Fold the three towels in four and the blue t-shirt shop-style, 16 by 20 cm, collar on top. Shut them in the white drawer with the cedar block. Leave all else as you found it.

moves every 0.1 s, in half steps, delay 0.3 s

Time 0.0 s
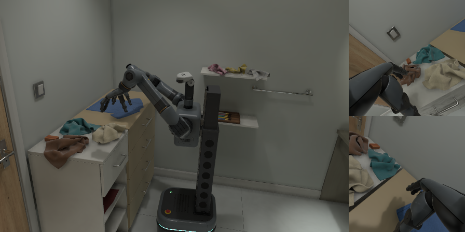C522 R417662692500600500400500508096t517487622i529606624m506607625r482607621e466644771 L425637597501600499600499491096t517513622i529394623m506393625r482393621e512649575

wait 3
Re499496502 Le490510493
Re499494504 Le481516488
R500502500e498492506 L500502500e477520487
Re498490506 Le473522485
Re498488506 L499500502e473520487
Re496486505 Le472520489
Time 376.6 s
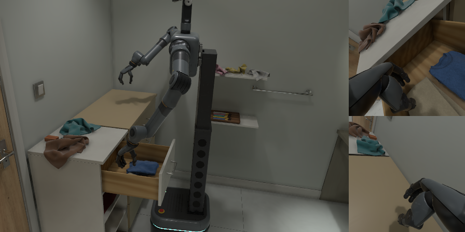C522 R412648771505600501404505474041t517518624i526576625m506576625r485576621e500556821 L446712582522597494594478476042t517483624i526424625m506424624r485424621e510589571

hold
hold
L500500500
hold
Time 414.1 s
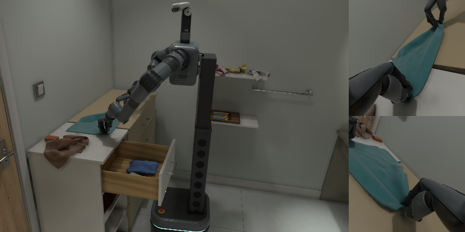C522 R409686720486599498402486486002t516532625i524550625m506551626r487548621e471602801 L402691639494600504576507436000t515457622i524451625m506452625r487452621e474589575

L500482500
L500482500
Lt502493498i499506498m500501499r500498500
Li500504498r500496500
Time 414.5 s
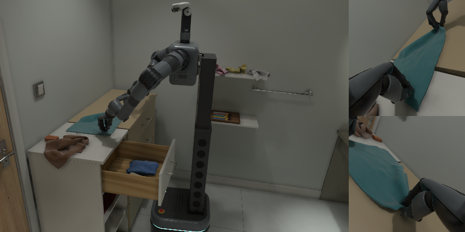C522 R409686720486599498402486486002t516532625i524550625m506551626r487547621e471602801 L403687639495600505577507437000t515457622i524451625m506451625r487452621e474586575

Li500504498
Lt502494498i500503498m500501498r500498500
Lt501499499i500500499m500499499
Lt501501500i500498500m500498500
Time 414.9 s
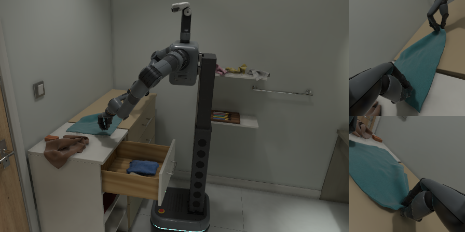C522 R409686720486599498402486486002t516532625i524550625m506551626r487547621e471602801 L403685639495600505577507437000t515458623i524450625m506451625r487451621e474583574

Lt501500499m500499500
Lt501498499i500496501
Lt501503500i501493501m500495501r500495501
L499500502498502499500t501516501i502481502m500483502r499488501
L497500503t501526501i503470501m500474501r498477501
L497500503499502498500t500524500i503474499m500481499r498475499
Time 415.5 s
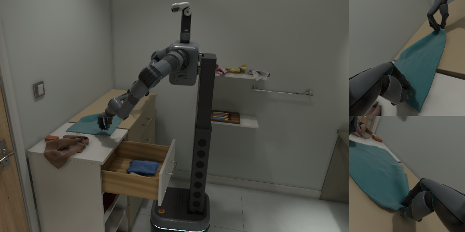C522 R409686720486599498402486486002t516532625i524550625m506551626r487547621e471602801 L402685639495600505577507437000t515460623i524450625m506449624r487448621e474583574

L499500504499504498500i502483498m500485498r498483499
L499500504t500506500m500493499r499492499
L499502502498502499500i500498499
L499502502498502499500t501500500r500499500
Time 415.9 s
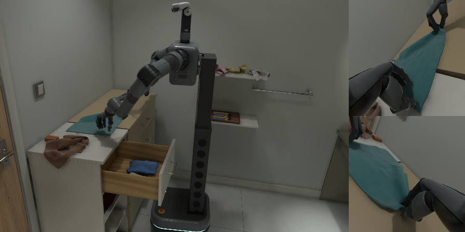C522 R409686720486599498402486486002t516532625i524550625m506551626r487547621e471602801 L402685639496600504576505435045t516485623i526422626m506425625r485424622e472582575

L499502502t501499500i500501500
L499504502501504498500
L499504502
L499502502498502499500
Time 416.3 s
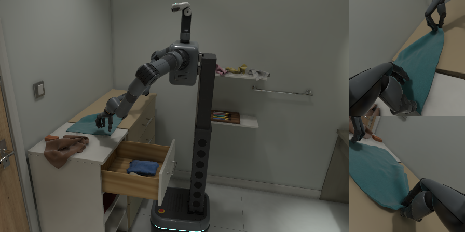C522 R409686720486599498402486486002t516532625i524550625m506551626r487547621e471602801 L402685640497600503575504434053t516488623i527419624m506419624r484419621e470581576

L499504502
L499504502
L500506500
L499506502
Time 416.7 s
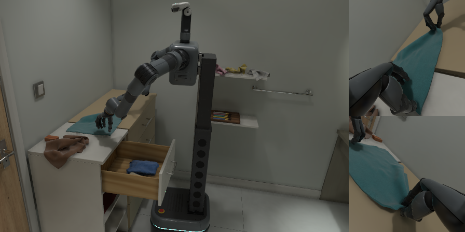C522 R409686720486599498402486486002t516532625i524550625m506551626r487547621e471602801 L402686640498600502574503432052t517488623i527419625m506419624r484419621e469581577

L499508502
L500510500
L500510500
L500510500
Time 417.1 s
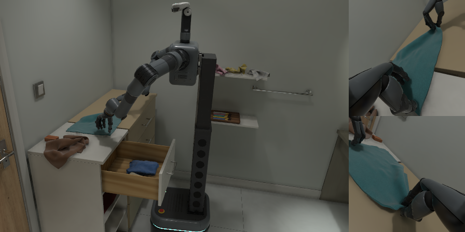C522 R409686720486599498402486486002t516532625i524550625m506551626r487547621e471602801 L401687641498600502574503432052t517488623i527419625m506419624r484419621e469582577

L500506500
hold
hold
hold
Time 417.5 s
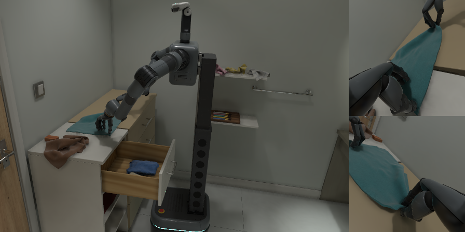C522 R409686720486599498402486486002t516532625i524550625m506551626r487547621e471602801 L401690641498600502574503432052t517488623i527419625m506419624r484419621e469584577

L500502500
L500506500
L502508501
L502508501
L500508500
L500508500
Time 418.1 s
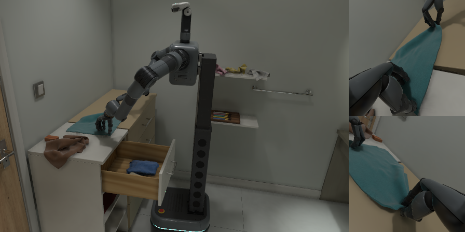C522 R409686720486599498402486486002t516532625i524550625m506551626r487547621e471602801 L401691641498600502574503432052t517488623i527419625m506419624r484419621e469585578

L500508500
Lm500499500
hold
hold
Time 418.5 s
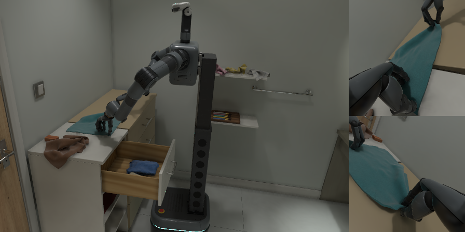C522 R409686720486599498402486486002t516532625i524550625m506551626r487547621e471602801 L401691641498600502574503432052t516488623i527419625m506419624r484419621e468586578

L501506498
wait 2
Lt501499501
L500506500501500498500
L500508500499500498500
L500508500497500497500m500500501
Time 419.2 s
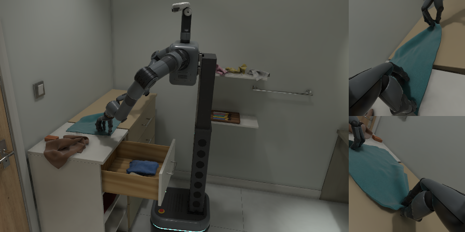C522 R409686720486599498402486486002t516532625i524550625m506551626r487547621e471602801 L401691641498600502574503432052t516488623i527419625m506419624r484419621e468586578

L500506500t501499500
L500506500499500498500
L501506498499500496500
hold
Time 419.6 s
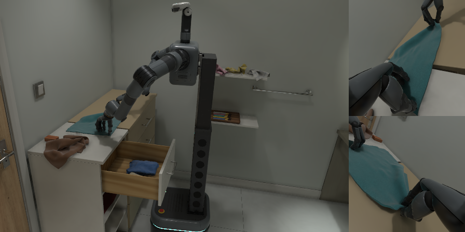C522 R409686720486599498402486486002t516532625i524550625m506551626r487547621e471602801 L401691641499600500573501432052t517487624i527419625m506419624r484419621e466584579

Lm500499500
L501508498498500499500t501499499i500499500
hold
hold
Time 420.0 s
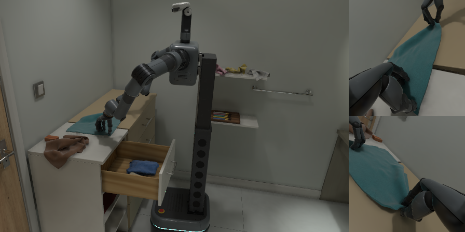C522 R409686720486599498402486486002t516532625i524550625m506551626r487547621e471602801 L401691641501600500573499432052t517487624i527420625m506419625r484419621e465583580

hold
Lt499495500i500504500m500504500r500505500
Li500505500m500505500
L502508499r500505500
L502508499t500496500i500505500m500505500r500505500
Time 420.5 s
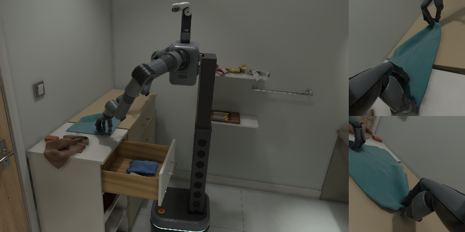C522 R409686720486599498402486486002t516532625i524550625m506551626r487547621e471602801 L401691641500600499573499432051t518487623i527419625m506419624r484419621e465583580

Li500505500m500504500r500505500
L503510497t500497500i500505500m500504500r500505500
Lt500497500i500505500m500504500r500505500
Lt500496501i500505500m500504501r500505500
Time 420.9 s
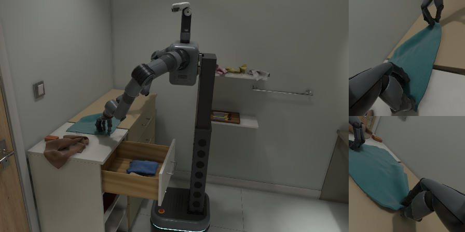C522 R409686720486599498402486486002t516532625i524550625m506551626r487547621e471602801 L401691641500600499573499432042t517482623i526424625m506424624r485426621e465583580

Li500505500m500504501r500505500
L504508495t500496500i499506500m500504500r500506500
Lt500494500i499506500m500505500r500506500
L503510497t500493500i499506500m500505500r501506500
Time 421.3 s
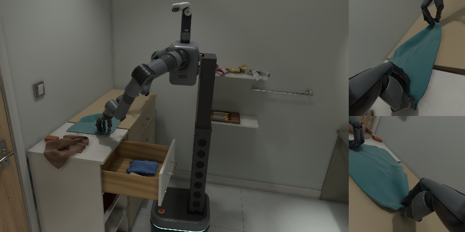C522 R409686720486599498402486486002t516532625i524550625m506551626r487547621e471602801 L401691641500600500573499432035t517479624i526427625m506428624r486432621e465583580

Li499507499m500505500r501506500
Lt500494499i499507499m500505500r501506500
Lt500493499i499507499m500505500r501506500
Lm500505501r501506500
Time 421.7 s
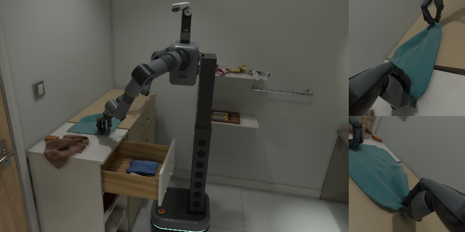C522 R409686720486599498402486486002t516532625i524550625m506551626r487547621e471602801 L401691641500600499573499432025t516474624i525432625m506433625r486439621e465583580

Li499505500m500505500r501506500
Lt500496500i499505500m500505500r501506499
L504508495t500496500i499506500m500505500
Lt500496500i499507499m500505500
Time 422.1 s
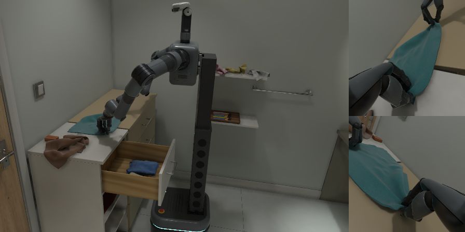C522 R409686720486599498402486486002t516532625i524550625m506551626r487547621e471602801 L401691641501600499573499432015t516468623i525437625m506438625r487446621e464583580

Lt500495500i499508499m500505500
Lt500495500i499508499m500505500r500501500
L502510494t501494500i500502499m500506500
Lt501493499m500501499
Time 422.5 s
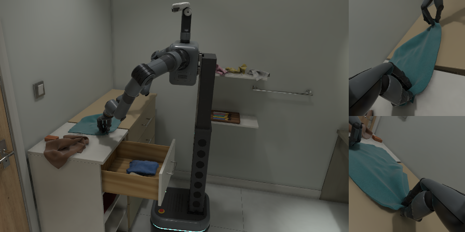C522 R409686720486599498402486486002t516532625i524550625m506551626r487547621e471602801 L401691641501600499573499432006t516465624i525441625m506444625r487452621e464583580

Lt501490497i499508498m500504498
L504510495t502483494i499513497m500506497
Lt503478491i499517494m500509496
hold
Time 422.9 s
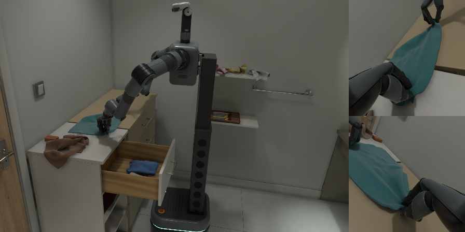C522 R409686720486599498402486486002t516532625i524550625m506551626r487547621e471602801 L401691641500600499573499432003t516464625i524442625m506446626r487452621e464583580

Lt503477491
L502508494
hold
hold
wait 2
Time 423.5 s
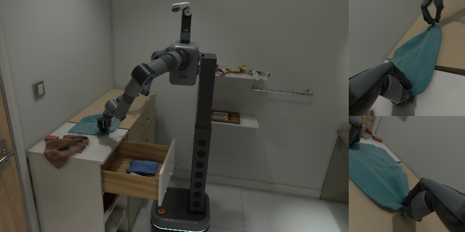C522 R409686720486599498402486486002t516532625i524550625m506551626r487547621e471602801 L401691641501600499573499432000t516462624i524445625m506446625r487453621e464583580

hold
L501510496
hold
hold
L501508496
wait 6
L501510496
hold
hold
R498498499 L501506496
R498486499e500484500 L502494494e502490501
R498468499e500466500 L501478496e502474501
R500456500e500456500 L501460498e500458500
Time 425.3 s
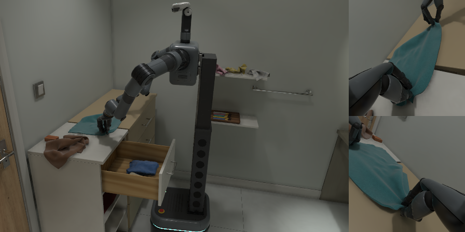C522 R409686720486599498402486486002t516532625i524550625m506551626r487547621e471602801 L401691641501600499573499432000t516463624i524445625m506446625r487453621e464583580

R502452501e499454502 L502450501e500452500
R502450501e499454502 L502448501e501452498
R502458501e500460500 L502458501e500460500
R500474500e501470496 L500476500e499474502
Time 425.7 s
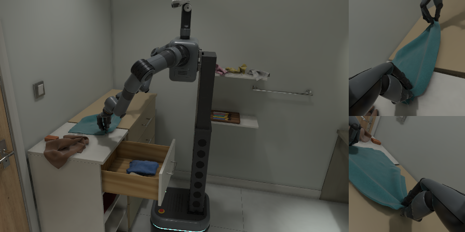C522 R408680720486599498402486486002t516532625i524550625m506551626r487547621e471596801 L401687641501600499573498432000t516463624i524445625m506446625r487453621e464577580

Re499488496 L498492499
hold
hold
hold
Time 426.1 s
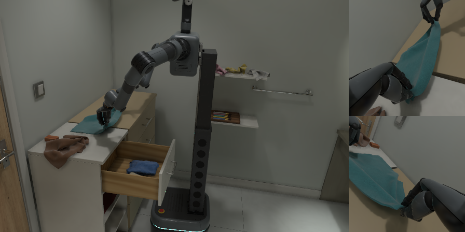C522 R409671720486599498402486486002t516532625i524550625m506551626r487547621e471587801 L402677641501600499573498432000t516463624i524445625m506446625r487453621e464569580

hold
hold
hold
L500500500
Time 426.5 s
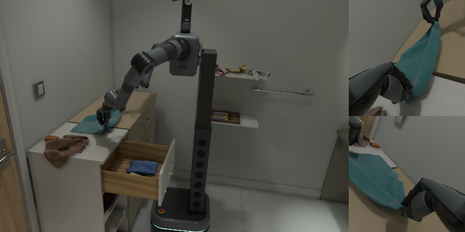C522 R409671720486599498402486486002t516532625i524550625m506551626r487547621e471587801 L401678641501600499573498432000t516463624i524445625m506446625r487453621e464568580

R500498500 L500496500
R501488502 L499484504
R502476507501498498500 L498468506502498501500
R503466511501496496500 L498452512
R504458516502496494500 L499440516500498500500
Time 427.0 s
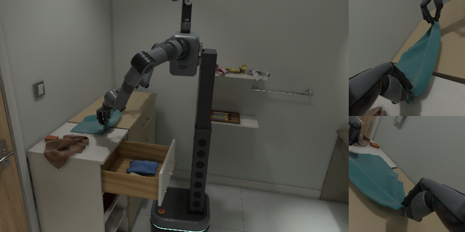C522 R409671720486599498402486486002t516532625i524550625m506551626r487547621e471587801 L401677641501600499573498432000t516463624i524445625m506446625r487453621e464568580

R504452520500496492500 L498434520499496502500
R503448524500494492500e506444523 L497434524
R504448526502494494500e511444524 L496436528500498500500
R505446531501496496500e518446524 L494436532500498500500
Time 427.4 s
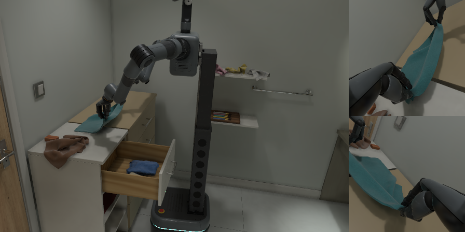C522 R409663723490599498402489483002t516532625i524550625m506551626r487547621e471582804 L401666644500600500575500433000t516463624i524445625m506446625r487453621e464560580

R503446537501496496500 L493440537500498500500
R504444541501496496500 L493442544500496500500
R503444545501496496500 L494442548
R505446545501496496500 L495444549e488464517
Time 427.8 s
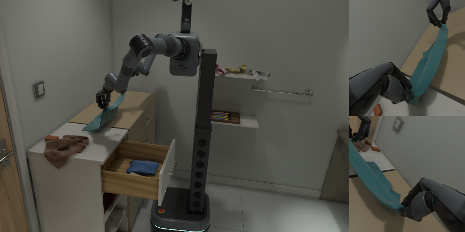C522 R410653729493600499402493480002t516532625i524550625m506551626r487547621e474570810 L399653649500600500576500435000t516463624i524445625m506446625r487453621e462548581

R506448548500496494500 L499444550500498500500e491476514
R506448548 L503446551e491478514
R508448549501498498500 L506448550498498499500
R509450551502498499500 L507448550
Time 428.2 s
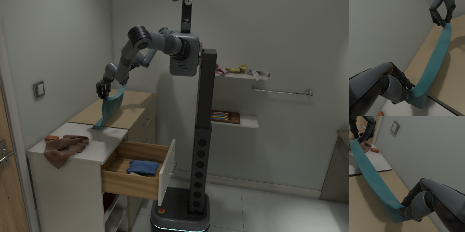C522 R411639740496600499403496476002t516532625i524550625m506551626r487547621e482558815 L398639661500600500577500436000t516463624i524445625m506446625r487453621e460540585

R509450553501498498500 L511450554500498500500
R509454551 L511454554
R509458547501498498500 L511460547500498500500
R507466540 L509466540
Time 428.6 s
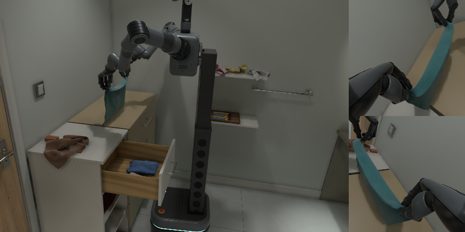C522 R413628751498600500403498475002t516532625i524549625m506551626r487547621e494547819 L399628672500600500578500437000t516463624i524446625m506446625r487453621e457534589

R505476531 L505474531
R504484520 L502484520
R501492509 L501492509
hold
